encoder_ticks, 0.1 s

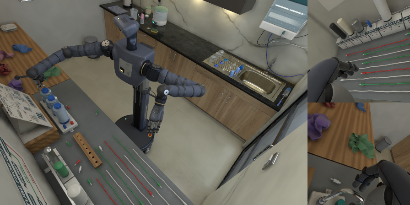R joints 70 55 -70 68 48 -112 125, 536 -539 1062, 0 0 -100, -49 -87 0, 28, tips 15 25 124, 24 68 125, 6 68 125, -10 41 66, -21 39 60. L joints 106 107 -85 137 74 -83 49, 359 429 1211, 0 0 -100, -94 -34 0, 96, tips 15 12 123, 21 -106 124, 4 -106 125, -13 -107 122, -28 -104 102. Torso joints 829. Base. Camera 905 714 2079, -59 -32 -74, -57 81 11
2846,2670,1254,2822,2600,769,3467,28,15,25,124,24,68,125,6,68,125,-10,41,66,-21,39,60,3253,3266,1086,3608,2890,1103,2605,96,15,12,123,21,-106,124,4,-106,125,-13,-107,122,-28,-104,102,829,0,0,2048

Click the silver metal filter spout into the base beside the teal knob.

2846,2670,1254,2822,2600,770,3466,12,15,36,124,24,63,125,6,58,125,-10,41,65,-21,39,59,3253,3265,1086,3608,2890,1102,2605,96,15,12,123,21,-106,124,4,-106,125,-13,-107,122,-28,-104,102,829,0,0,2048
